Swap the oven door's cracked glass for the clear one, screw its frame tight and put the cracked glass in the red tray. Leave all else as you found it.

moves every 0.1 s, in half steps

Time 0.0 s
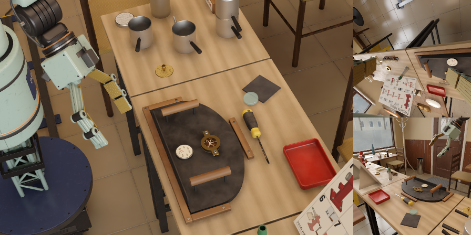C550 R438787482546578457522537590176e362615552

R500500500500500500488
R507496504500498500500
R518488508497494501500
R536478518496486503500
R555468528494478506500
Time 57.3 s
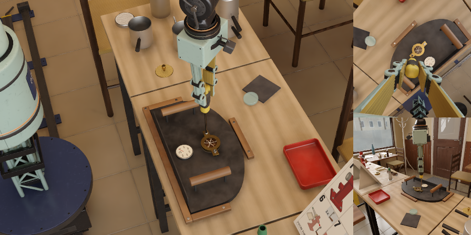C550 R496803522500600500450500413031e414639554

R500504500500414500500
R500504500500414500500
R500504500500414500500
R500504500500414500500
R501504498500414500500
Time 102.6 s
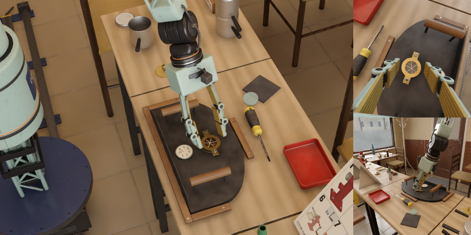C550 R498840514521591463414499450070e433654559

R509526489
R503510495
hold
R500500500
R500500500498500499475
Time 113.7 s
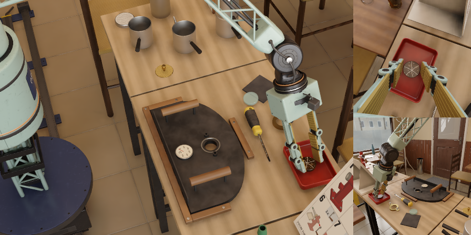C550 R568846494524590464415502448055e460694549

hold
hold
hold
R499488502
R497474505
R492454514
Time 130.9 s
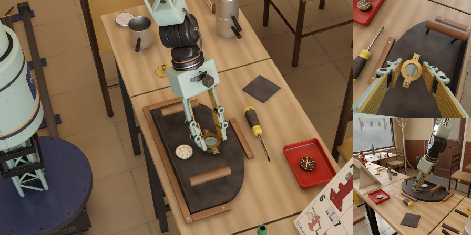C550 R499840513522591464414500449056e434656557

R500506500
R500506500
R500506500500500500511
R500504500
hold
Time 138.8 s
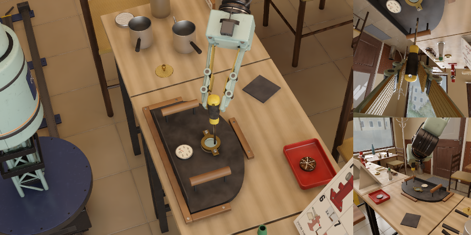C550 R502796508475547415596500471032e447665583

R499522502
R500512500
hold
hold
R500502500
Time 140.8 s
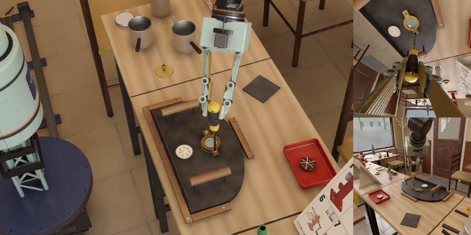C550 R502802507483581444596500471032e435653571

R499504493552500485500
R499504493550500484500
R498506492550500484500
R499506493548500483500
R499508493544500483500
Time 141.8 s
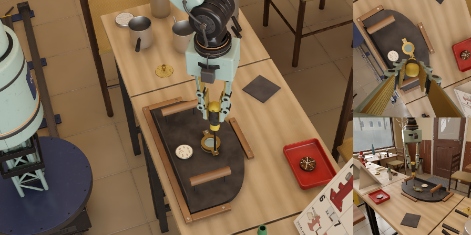C550 R502801505500600499596500471031e417645545

hold
R501506498
R500506496502506501500
R500506496502534501500
R498506499500564500500
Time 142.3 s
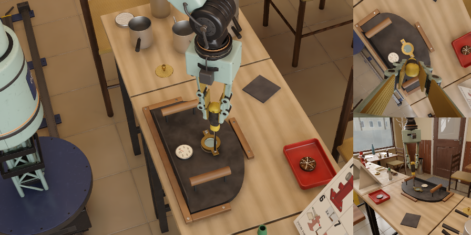C550 R502801504500600501590500456031e417645544

R497506501498580499500
R500506500497582501500
R501506498500584500500
R501506498502584501500
R498506499500584500500
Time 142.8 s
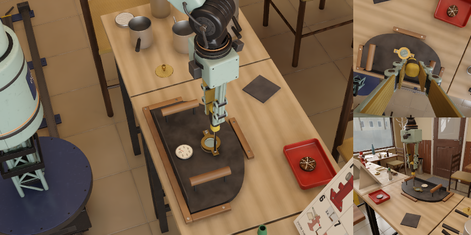C550 R502801504500600500536500407031e417645544

R497506501500584500500
R499506502500584500500
R498504499500584500500
R500504500502584501500
R500504500500584500500
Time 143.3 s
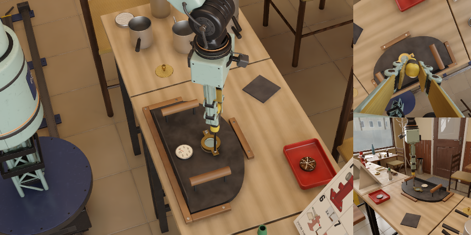C550 R502802504500600500469500405031e417645544

R499504502500584500500
R499504502500584500500
R500504500502584501500
R498504499503584499500
R500504500501584498500
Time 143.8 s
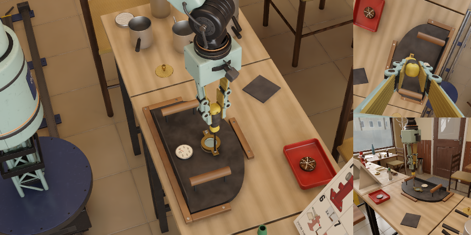C550 R501802504500600500409500459031e417645544

R499504502500584500500
R501504503500582500500
R500504500500584500500
R500504500501584498500
R500504500503584499500
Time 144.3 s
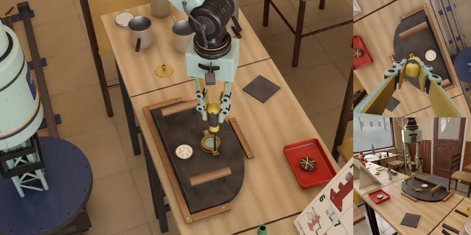C550 R501802504500600500403500526031e417645544

R500504500501584498500
R499504502501584498500
R502504501501584498500
R502506501500584500500
R502504501500580500500
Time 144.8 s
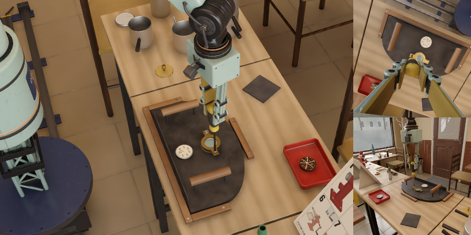C550 R501802504499600500454500589031e417645544

R500498500501556498500
R498490499501522498500
R498486499501478498500
R500490500500442500500
R500498500500422500500
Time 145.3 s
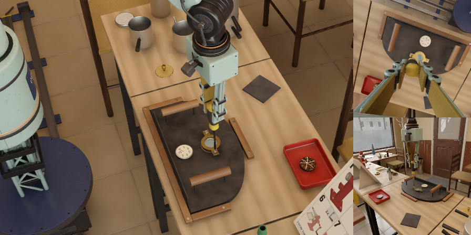C550 R501800504501600500452500588031e416644544

R500502500499418502500
R500500500500418500500
R500500500500418500500
R501498498500418500500
R500498500500418500500
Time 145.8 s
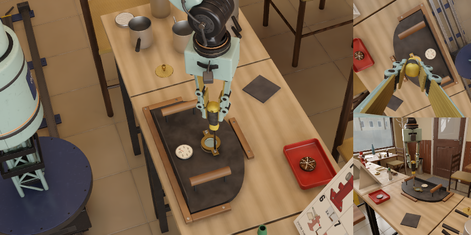C550 R501800504500600500403500524031e416644544

R500500500500416500500
R500500500500418500500
R501500498500418500500
R501500498500418500500
R500500500500418500500
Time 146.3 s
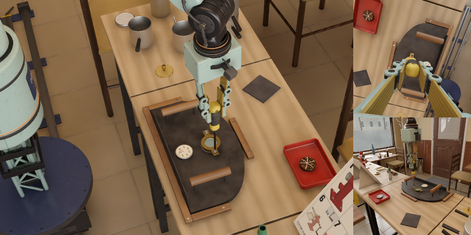C550 R501800504500600500413500451031e416644544

R500500500500416500500
R500500500498416499500
R500500500500416500500
R500498500500418500500
R501498498500418500500
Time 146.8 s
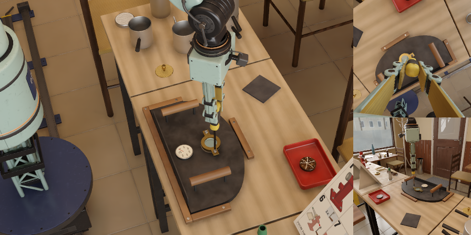C550 R501800504500600500464500407031e416644544

R501500498500418500500
R500500500500418500500
R500500500500418500500
R500500500500418500500
R502500501500416500500
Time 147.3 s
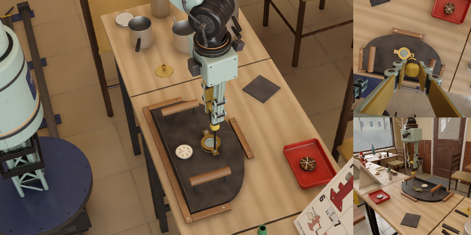C550 R502800504500600500544500410031e416644544

R502500501500416500500
R500500500498418499500
R500502500498418499500
R499500502500418500500
R499500502500416500500
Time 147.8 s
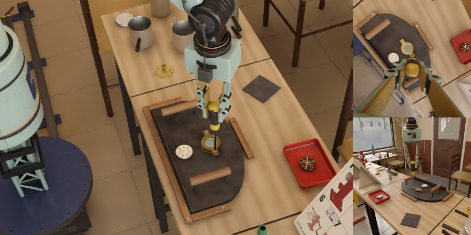C550 R502800504500600500591500458031e417644544

R500500500500416500500
R500502500500418500500
R500502500500418500500
R500500500500420500500
R500500500500448500500
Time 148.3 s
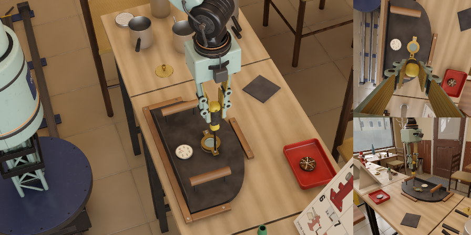C550 R502801504500600500595500532031e417644544

R500500500500480500500
hold
R500498500500500500500
R500500500
R500504500
R500510500500504500500
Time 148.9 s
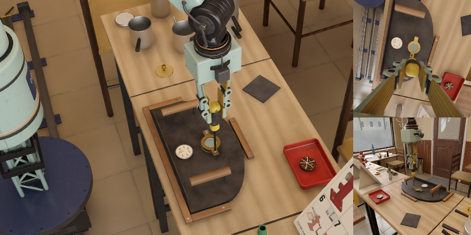C550 R502801504500600500591500540031e417644544

R502510501500530500500
R500506500500560500500
R500504500500580500500
R500504500500584500500
R500504500500586500500
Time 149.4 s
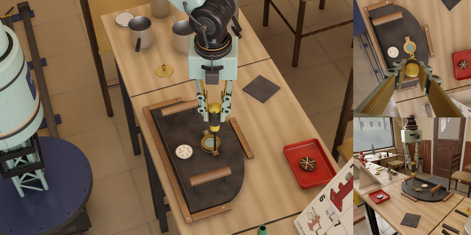C550 R502802504500600500598500483031e417645544

R500504500500586500500
R498504499501586498500
R498504499501586498500
R500504500501586498500
R500504500500586500500
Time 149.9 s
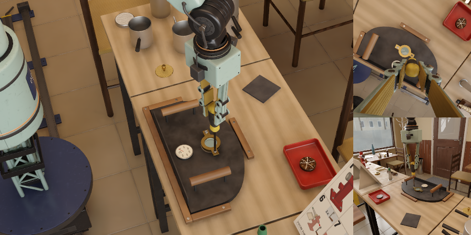C550 R501802504500600500558500419031e417645544

R500504500500586500500
R500504500500586500500
R500504500501586498500
R500504500501586498500
R500504500501584498500
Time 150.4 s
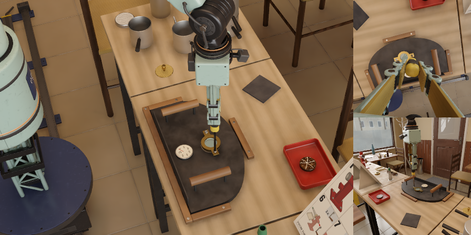C550 R501802504500600500485500401031e417645544

R500504500500586500500
R500504500500586500500
R500504500501586498500
R498504499501586498500
R500504500500586500500
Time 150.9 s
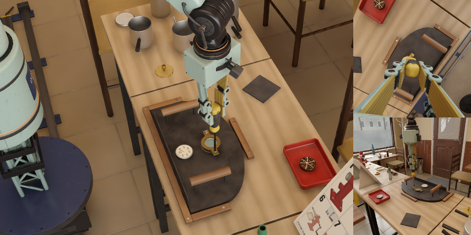C550 R501802504500600500420500440031e417645544

R499504502500586500500
R499504502500586500500
R500504500500584500500
R500504500500586500500
R500504500500586500500
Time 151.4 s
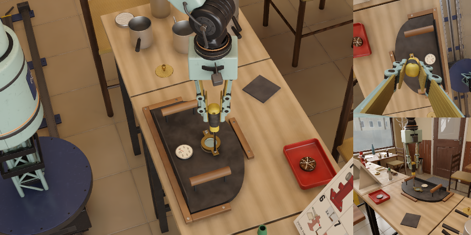C550 R501802504500600500401500513031e417645544

R499504502501586498500
R500504500500586500500
R500504500500586500500
R500504500500586500500
R500504500501586498500
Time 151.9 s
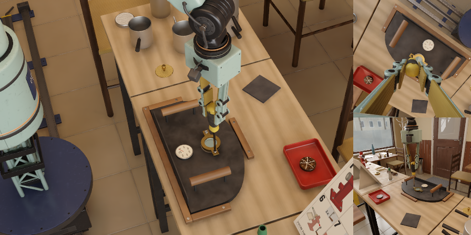C550 R501802504500600500438500579031e417645544

R500504500500586500500
R502498501500564500500
R502490501500530500500
R500486500500486500500
R498490499501446498500
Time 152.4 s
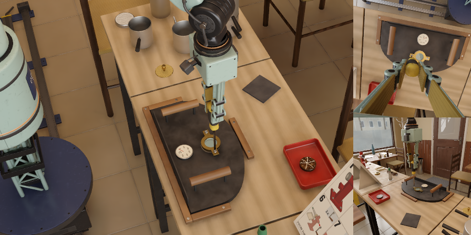C550 R501800504500600500460500592031e417644544

R500498500500424500500
R500500500500418500500
R500498500500418500500
R498500499500418500500
R498500499500418500500
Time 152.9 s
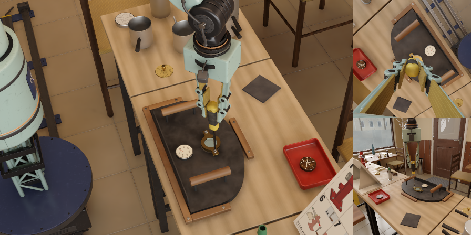C550 R501800504500600500409500541031e416644544

R500500500500418500500
R500498500500418500500
R500500500500418500500
R500500500500418500500
R501500498500418500500
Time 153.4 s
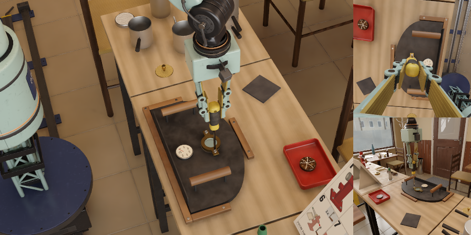C550 R501800504500600500406500467031e416644544

R501498498500418500500
R500500500500416500500
R500500500500416500500
R500500500500418500500
R500500500500418500500
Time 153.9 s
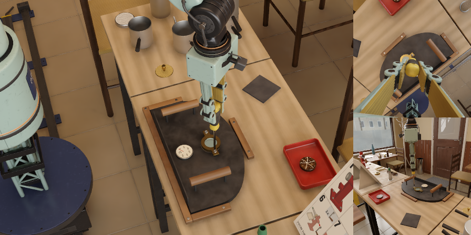C550 R501800504500600500447500415031e416644544

R500500500500416500500
R501500498500416500500
R501500498500418500500
R500500500500418500500
R500498500500418500500
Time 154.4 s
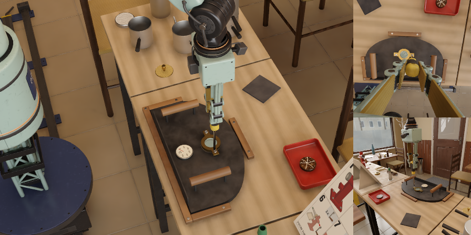C550 R501800504500600500528500404031e417644544

R502498501498418499500
R502500501500418500500
R499502502500416500500
R500502500500418500500
R500500500500418500500
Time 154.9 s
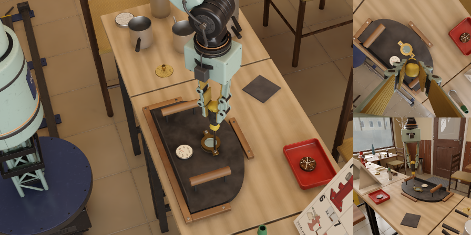C550 R502800504500600500586500449031e417644544

R500500500500418500500
R500500500500416500500
R500500500500418500500
R500500500500418500500
R500502500500418500500
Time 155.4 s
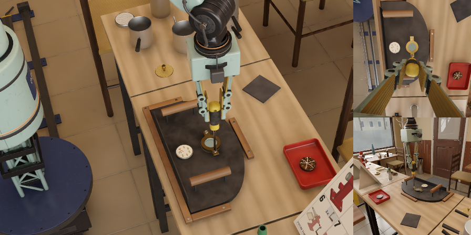C550 R502801504500600500598500522031e417644544

R500502500500440500500
R500500500500474500500
hold
hold
R502506501500500500500
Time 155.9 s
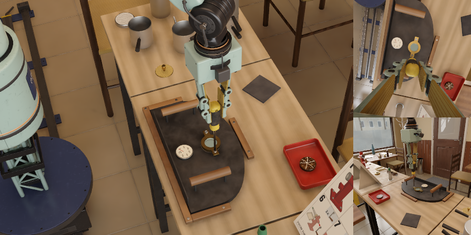C550 R502801504500600500592500540031e417644544

R501512503500504500500
R500512500500532500500
R500504500500564500500
R500504500500582500500
R500504500500586500500
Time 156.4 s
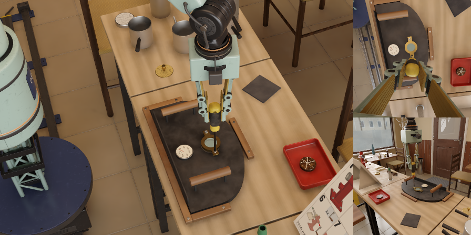C550 R502802504500600500600500496031e418645544

R498504499500586500500
R498504499501586498500
R500504500500586500500
R500504500500586500500
R500504500500584500500
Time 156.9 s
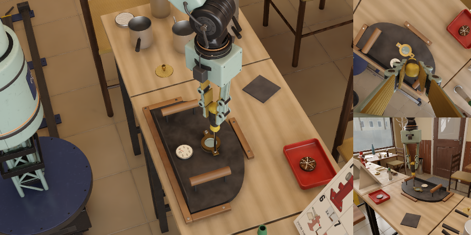C550 R502802504500600500569500428031e418645544

R498504499501586498500
R498504499501586498500
R500504500500586500500
R500504500500586500500
R500504500500586500500
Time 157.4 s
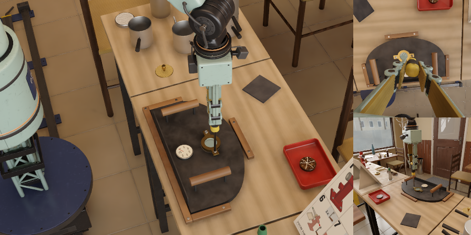C550 R501802504500600500499500400031e417645544

R500504500501586498500
R500504500500586500500
R500504500500586500500
R500504500500586500500
R498504499501586498500
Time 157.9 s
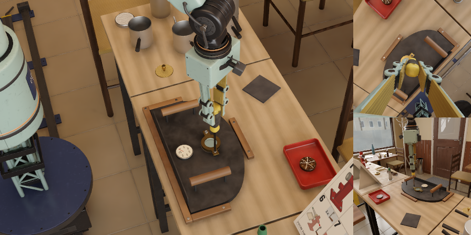C550 R501802504500600500435500424031e417645544

R498504499501586498500
R500504500500586500500
R502504501500586500500
R502504501500586500500
R499504502501584498500
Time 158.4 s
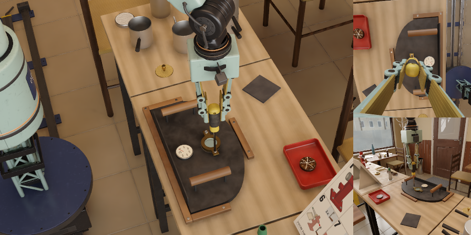C550 R501802504500600500400500499031e417645544

R500504500501586498500
R500504500500586500500
R500504500500586500500
R500504500500586500500
R500506500500586500500
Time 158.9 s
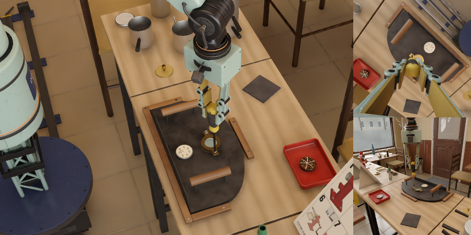C550 R501802504500600500428500569031e417645544

R500506500500586500500
R500504500500584500500
R499498502498562499500
R500490500
R500486500500482500500
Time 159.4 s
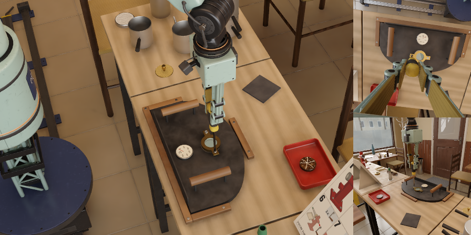C550 R501801504500600500469500595031e417644544

R500490500500444500500
R500498500500422500500
R500500500500418500500
R500500500500418500500
R500500500500418500500
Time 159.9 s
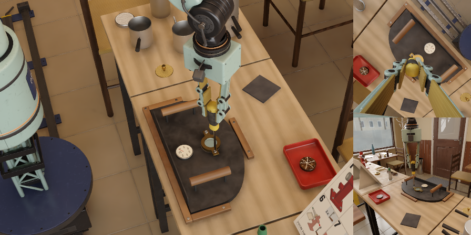C550 R501800504500600500419500559031e416644544

R498500499500418500500
R499498497500418500500
R501500498500418500500
R500500500500418500500
R500500500500418500500
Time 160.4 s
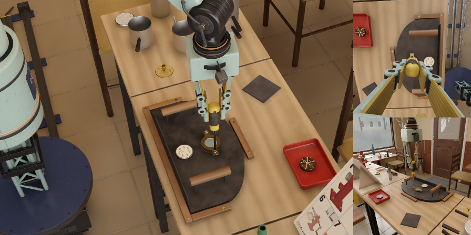C550 R501801504500600500401500488031e416644544

R500498500500416500500
R501500498500418500500
R500500500499418502500
R500500500500418500500
R500500500500416500500
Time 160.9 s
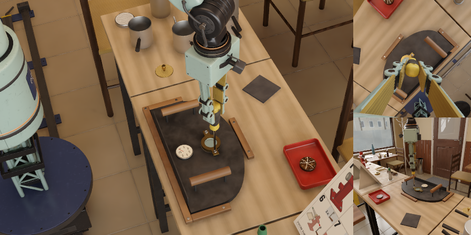C550 R501800504500600500436500423031e417644544

R501500498500418500500
R502500501500418500500
R500500500500418500500
R500500500498416499500
R500500500500416500500
